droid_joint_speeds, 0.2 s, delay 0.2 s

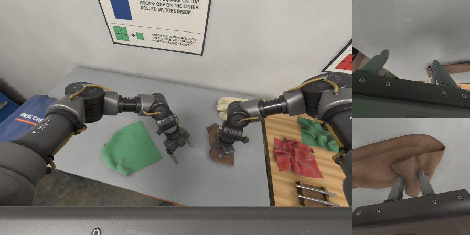R joints 77 27 -123 103 -55 -19 60, 421 -217 847, -1 0 -100, -98 -22 1, 33. L joints 70 7 -106 81 -52 8 31, 401 -36 878, -33 -38 -86, 74 -67 1, 100. Torso joints 876. Base. Head 0 54. Camera 123 0 1562, 58 0 -81, 0 -100 0

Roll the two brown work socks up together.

[0.00, -0.05, 0.01, -0.09, -0.09, 0.21, 0.00, 0.81, 0.00, 0.00, 0.00, 0.00, 0.00, 0.00, 0.00, 0.10, 0.000, 0.000, 0.000, 0.00, 0.00, 0.00]
